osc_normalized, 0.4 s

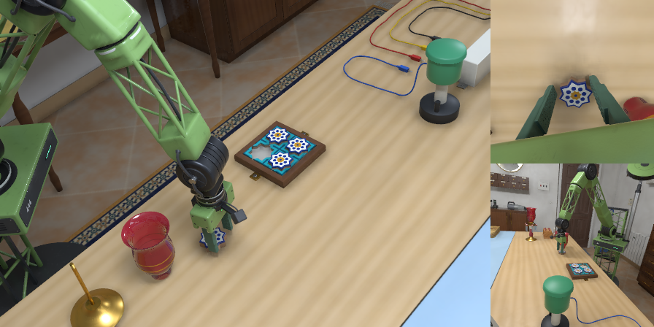R 692 -220 27, 0 0 -100, -44 -90 0, 59. Base. Camera 896 -1097 1098, -10 72 -69, 99 1 -13

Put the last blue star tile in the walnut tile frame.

[0.001, 0.000, -0.061, 0.000, 0.000, -0.007, 0.27, 0.000, 0.000, 0.000]
